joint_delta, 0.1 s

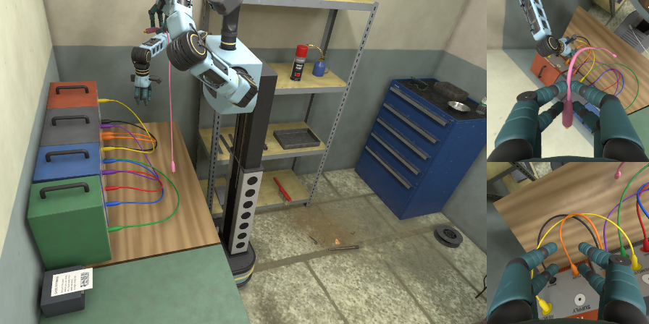R joints 60 73 -69 131 78 -89 -10, 360 -253 1130, 0 0 -100, 39 92 0, 29, tips 19 -23 131, 19 23 131, -19 23 131, -19 -23 131. L joints 124 17 -60 99 114 -97 41, 310 -54 1531, 27 -40 -88, -50 72 -48, 1, tips 19 10 129, 19 -7 130, -19 -12 131, -19 14 132. Torso joints 914. Base. Camera 519 1255 1916, -35 -72 -60, -93 35 13

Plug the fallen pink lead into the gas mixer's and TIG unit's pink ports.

R501497500501500498503499t500500500i500500500m500500500r500500500 L499505503504502498500499t500475485i500536472m500540470r500457468 B500500500
